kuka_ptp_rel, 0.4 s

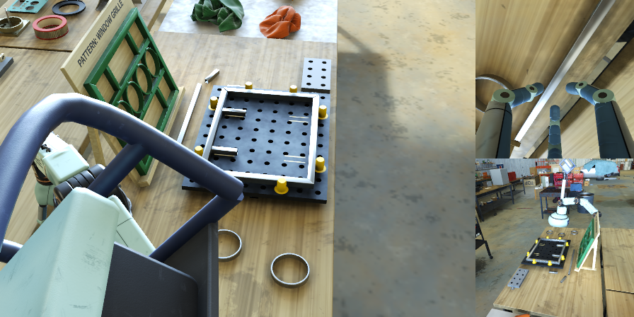R joints 45 63 45 6 67 -47, 464 -490 45, -1 0 -100, 100 -1 -1, 42, tips 0 -29 147, 25 14 146, -25 15 147. Torso joints 271. Base. Camera -125 385 1098, 11 -74 -67, -99 -14 -1

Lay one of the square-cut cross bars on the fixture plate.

PTP_REL {A1 -0.15, A2 2.40, A3 -0.59, A4 0.07, A5 -1.82, A6 -0.06}
GRIP(41.9)
